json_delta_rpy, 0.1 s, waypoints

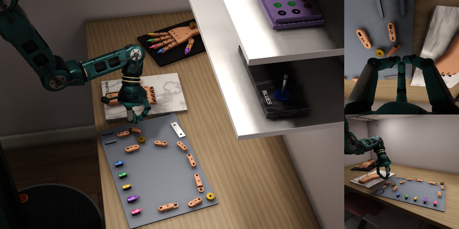R 431 32 60, 11 -2 -99, 43 90 3, 4, tips 0 -11 150, 10 6 150, -8 4 150. Base. Camera 336 -1238 1389, 12 69 -72, 99 -16 0

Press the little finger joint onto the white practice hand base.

{"arm": {"position": {"x": 8.7, "y": 9.2, "z": 0.5}, "rotation": {"roll": 4.9, "pitch": -7.7, "yaw": -13.3}, "grip": 0.00, "thumb": {"thumb_x": 0.0, "thumb_y": 1.0, "thumb_z": -0.4}, "index": {"index_x": -3.2, "index_y": -1.5, "index_z": -1.6}, "middle": {"middle_x": 0.9, "middle_y": -2.5, "middle_z": -0.6}}}
